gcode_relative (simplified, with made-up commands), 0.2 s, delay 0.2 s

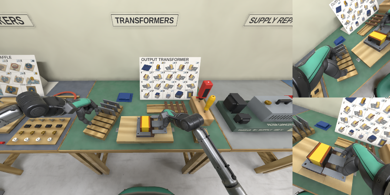R 428 -75 68, 0 42 -91, 100 0 0, 20, tips 15 23 124, 15 70 125, 6 45 63, -10 43 56, -22 42 51. L 397 244 169, -4 -17 -98, -97 26 -1, 26, tips 15 -18 125, 15 -75 126, 6 -43 74, -10 -40 66, -22 -39 60. Base. Head 0 42. Camera 100 0 584, 72 0 -70, 0 -100 0

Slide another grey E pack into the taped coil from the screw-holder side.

T1 G91 G1 X-0.1 Y0.9 Z-1.1 A0.0 B0.0 C0.0 S5.1
T2 G91 G1 X0.0 Y0.0 Z0.0 A0.0 B0.0 C0.0 S25.8
